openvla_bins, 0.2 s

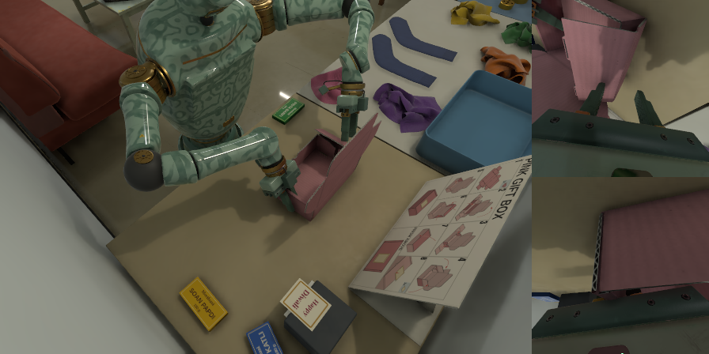R 78 80 882, 40 80 45, 64 -60 48, 15. L 252 -126 933, 2 94 34, 56 -29 77, 53. Base. Camera 1597, -3 -57 -82

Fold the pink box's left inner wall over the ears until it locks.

128 128 128 128 128 128 34 114 142 122 124 139 116 124 128 128 128
